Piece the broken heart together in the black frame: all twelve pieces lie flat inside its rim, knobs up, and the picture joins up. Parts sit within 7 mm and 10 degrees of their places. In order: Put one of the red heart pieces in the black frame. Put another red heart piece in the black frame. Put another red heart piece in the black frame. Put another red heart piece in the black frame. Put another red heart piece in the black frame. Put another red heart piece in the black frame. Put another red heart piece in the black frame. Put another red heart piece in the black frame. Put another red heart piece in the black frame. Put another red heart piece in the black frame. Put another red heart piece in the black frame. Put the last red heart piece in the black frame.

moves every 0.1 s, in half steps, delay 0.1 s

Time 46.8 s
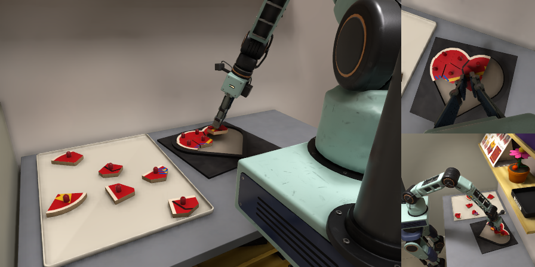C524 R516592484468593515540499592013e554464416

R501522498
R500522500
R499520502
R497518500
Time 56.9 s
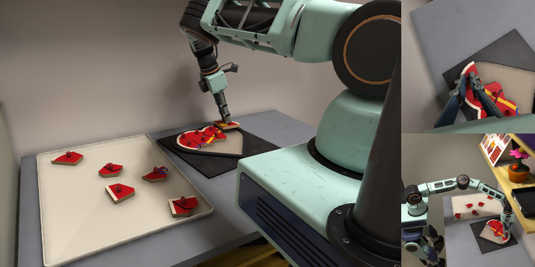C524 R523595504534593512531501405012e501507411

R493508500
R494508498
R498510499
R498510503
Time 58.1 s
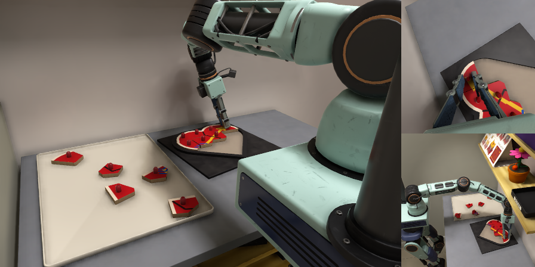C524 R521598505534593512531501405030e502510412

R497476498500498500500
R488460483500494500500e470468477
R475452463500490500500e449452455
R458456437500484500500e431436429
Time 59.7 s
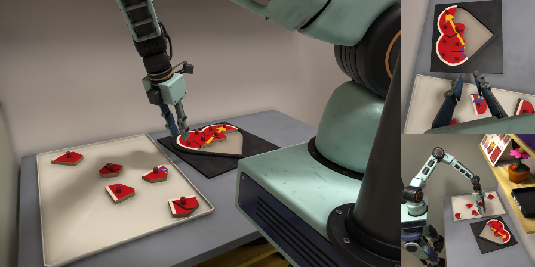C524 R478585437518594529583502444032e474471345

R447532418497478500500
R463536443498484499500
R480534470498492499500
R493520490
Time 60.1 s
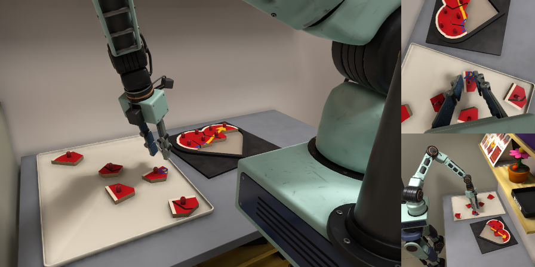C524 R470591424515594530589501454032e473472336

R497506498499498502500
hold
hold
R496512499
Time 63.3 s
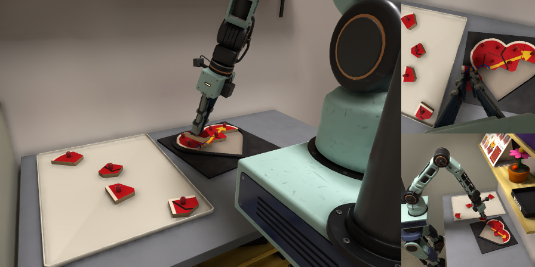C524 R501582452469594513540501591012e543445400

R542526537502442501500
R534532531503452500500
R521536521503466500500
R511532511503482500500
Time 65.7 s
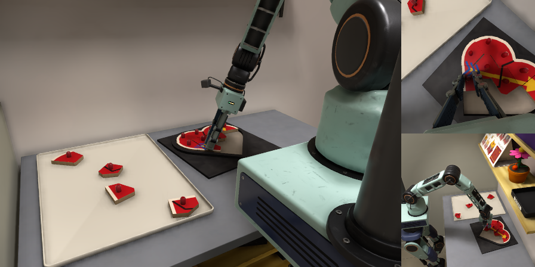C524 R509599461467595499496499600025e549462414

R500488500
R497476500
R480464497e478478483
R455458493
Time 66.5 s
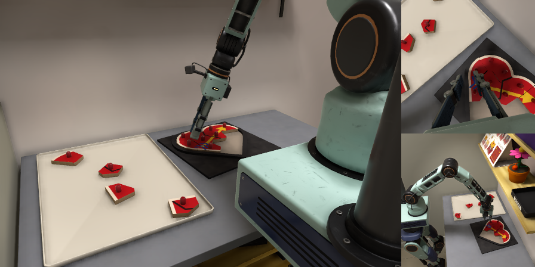C524 R487587458467594499495500600033e536456407

R385486482
R385490482500498503500
R384494484500498503500
R384496484
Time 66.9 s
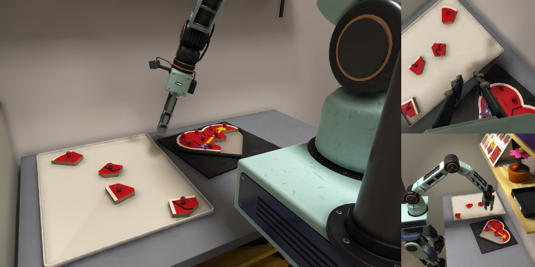C524 R462584454466594498494500600033e522458404

R382498482e429528481
R385500482500498503500e429534481
R384502484e432540483
R385506485
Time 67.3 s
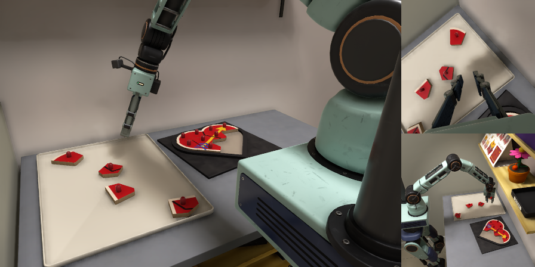C524 R436584450465594497493500600033e506466400

R384512484500498503500
R385518485
R393524485
R406530488
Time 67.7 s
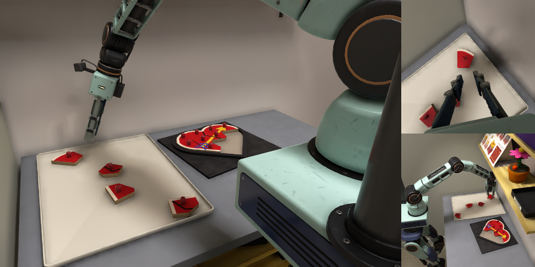C524 R411587447465594497491500600033e492481397

R433534491
R464534498502500504500
R487518500
R497506500
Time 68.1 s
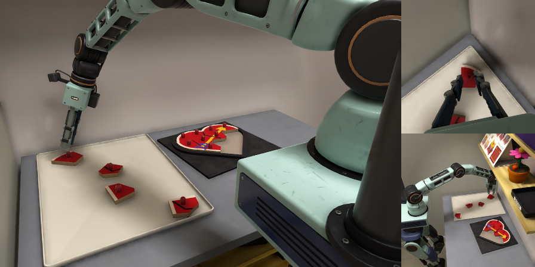C524 R401593445464593497491500600033e487493396

hold
R502500501500500500500
hold
hold
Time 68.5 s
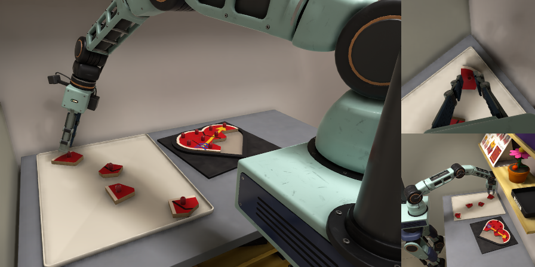C524 R401593445463593497491500600033e487492396

R499512502
R499522504
R500528503
R500524503502500501492
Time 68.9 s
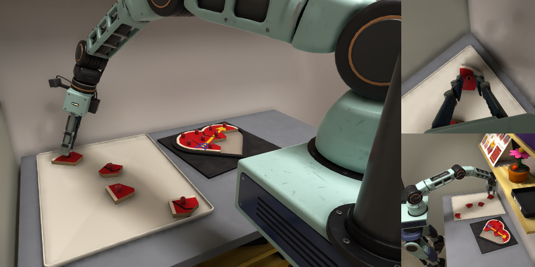C524 R401598446463593497491500600033e487496396

R500518500
R500508500500500500474
R500502500
hold
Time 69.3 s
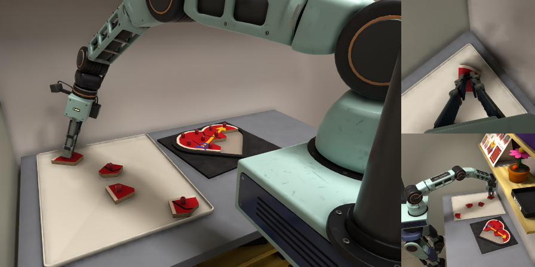C524 R401600446463593497491499600013e487497397

hold
R500498500
R500488500
R502476501500502500500
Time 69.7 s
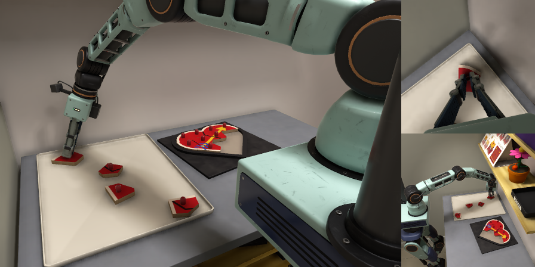C524 R401599446463593497491499600012e487496397

R518460506500510500500
R541452512500522500500
R571450522500540500500
R598458530500554497500
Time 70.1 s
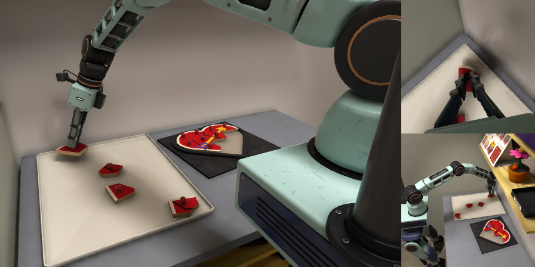C524 R412588450463593506514499599012e491480395

R613468534500562497500e526408470
R614476535498564499500e518428466
R614484535498564499500
R613486537500564497500
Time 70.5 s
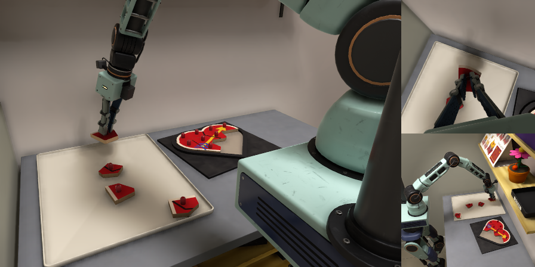C524 R434584457468592521554500584012e497463389

R615490538500564497500
R615492538500566497500
R613494540500566497500
R611496540501564498500
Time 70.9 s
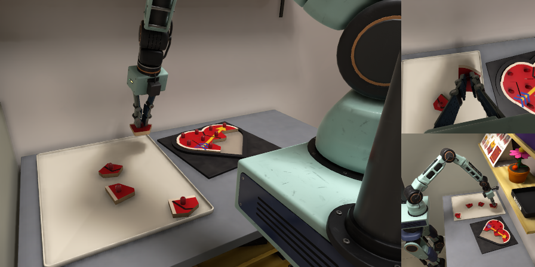C524 R459582465482593533587500549012e497458383

R611498540501564498500
R613500540500566497500
R613502540500566497500
R612504538501564498500
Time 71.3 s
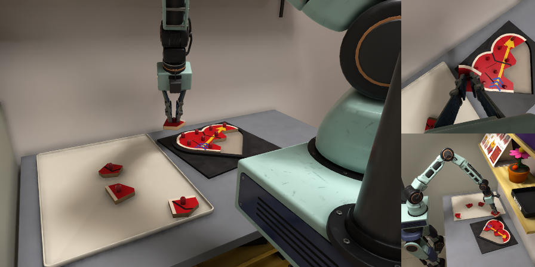C524 R487581475501593537600500496012e493461381

R613506540501564498500e471546511
R612508541501564498500
R609514541501564498500
R612518541501564498500
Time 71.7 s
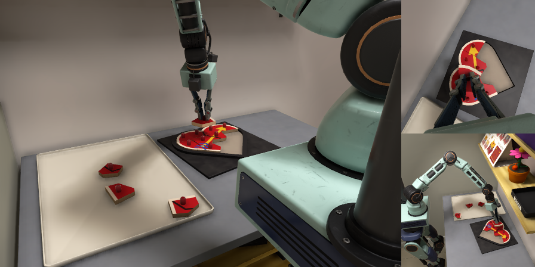C524 R511584484519593532586500449012e489471386

R609524539500562500500
R594528532500554500500
R567532524501538498500
R537530514501522498500
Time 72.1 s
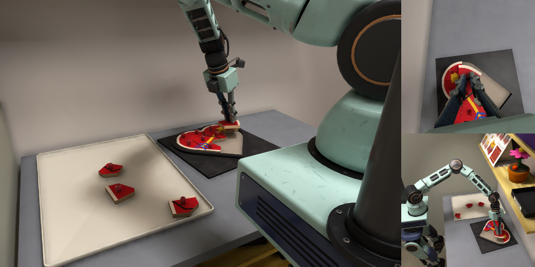C524 R528589490528593524565500424012e491484397

R516518505
R504506501
R498500499502500501500
hold
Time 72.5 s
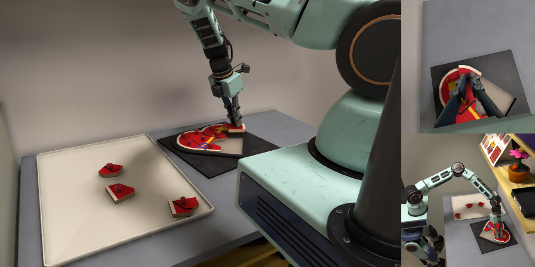C524 R530591491530593523561500421012e492487399

hold
R497506500499500502500
R496514499
R496520499
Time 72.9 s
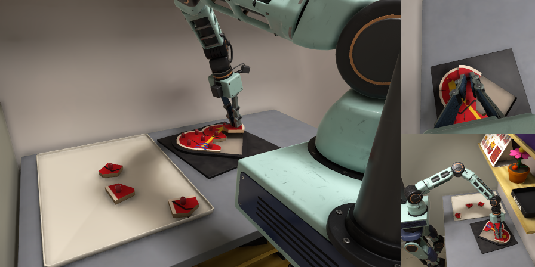C524 R530593491529593523561500421012e492488399

R497520500502500501500
R497514500
R496508499
R496506499
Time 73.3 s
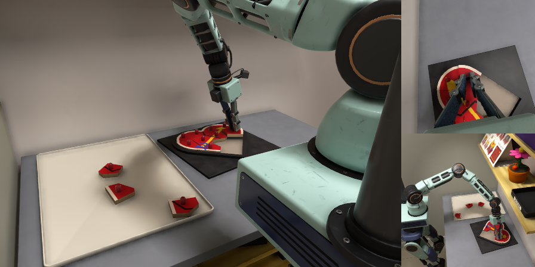C524 R529596491528593523561501421012e492489400

R497510500
R500510500
R502508501
hold
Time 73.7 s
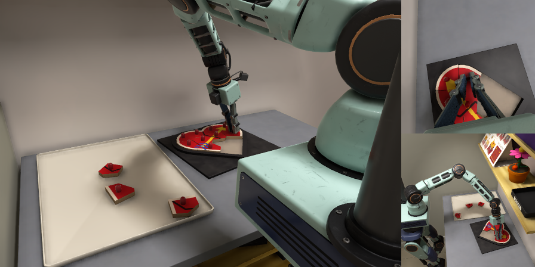C524 R529598491528593523561501421012e492491400

R502502501500500500512
hold
hold
hold
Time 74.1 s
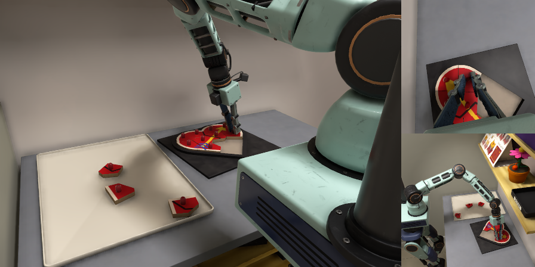C524 R529598491528593523561501421025e492491400

R500498500500500500508
R500488500
R496476499e495490491
R481462488500490500500e488470476
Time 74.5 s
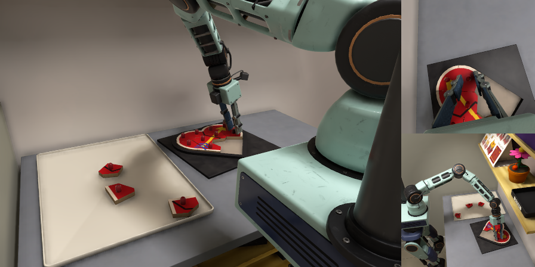C524 R528595491528593524562501422033e492489399

R462456473500476500500e483448459
R436456456500460500500
R416464442498448499500
R402472434497442500500
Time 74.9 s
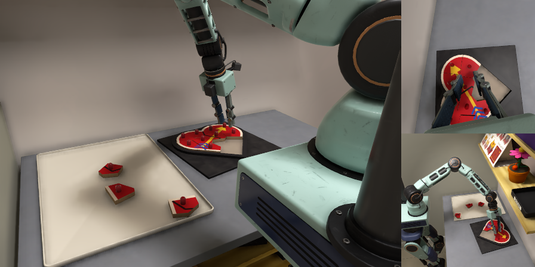C524 R513586480519593532584501446033e489475388

R401480431497440500500
R402484434497440500500
R402488434497440500500
R400492433499438502500
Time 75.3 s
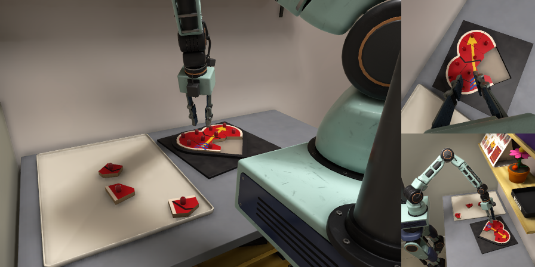C524 R491583465503593536599501489033e492459378

R400494433499438502500
R400496433497438500500
R397500433497438500500
R399504432497436500500
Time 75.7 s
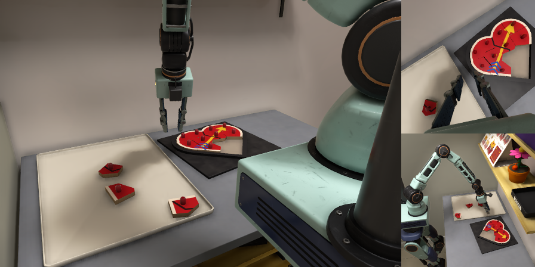C524 R472583452489593534595500530033e498451375

R399506435499438502500e514492508
R398508436499438502500
R399514435497438500500
R408524439497442500500
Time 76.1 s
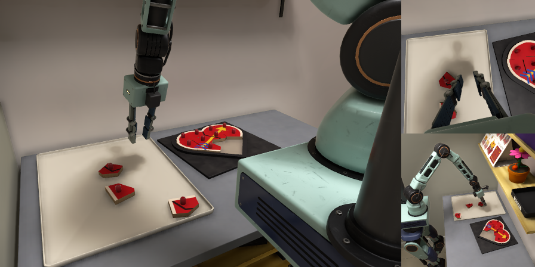C524 R448585436475594524567500574033e499451377

R418530446499450502500
R441534462499464502500
R467532480499480502500
R489520491499492502500
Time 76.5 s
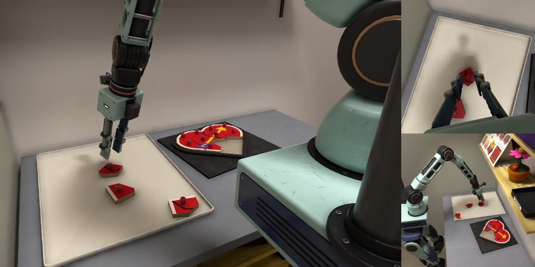C524 R437592429470594517548500588033e497457381

R498506499
hold
hold
R499514502500500500500
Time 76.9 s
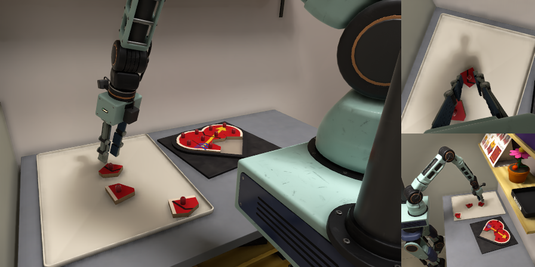C524 R437592429470594517548500588033e497457382

R499526502
R499532502
R500530503500500500492
R500522500
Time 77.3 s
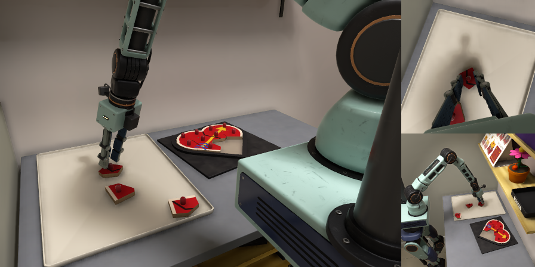C524 R437599429470594516548500588031e495461385

R500512500500500500474
hold
hold
hold
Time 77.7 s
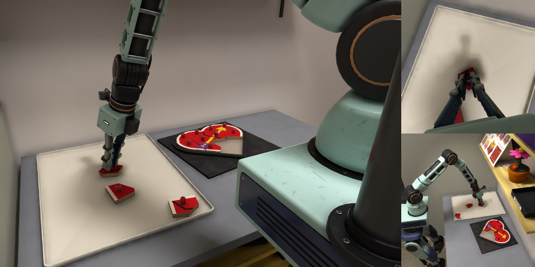C524 R437600429470594516548500588013e495463386

R500498500
R500488500
R502476501
R514458508500504500500
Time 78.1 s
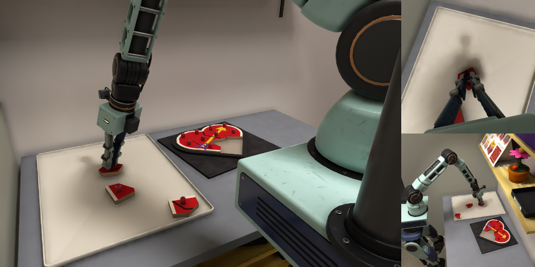C524 R437597430470594517548500588013e496461385

R532448514500510500500
R561448529500520500500
R584456542501528498500
R595464550498532499500
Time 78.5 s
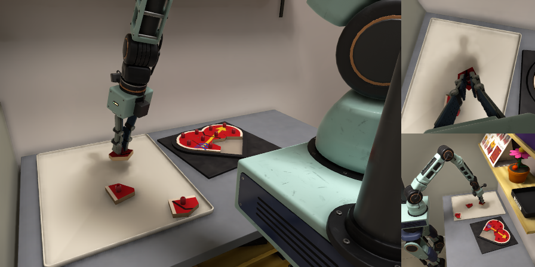C524 R452586437473594522562500578013e503451382

R602474554498534499500
R605482553501534498500
R604488552501534498500
R605492553500536497500
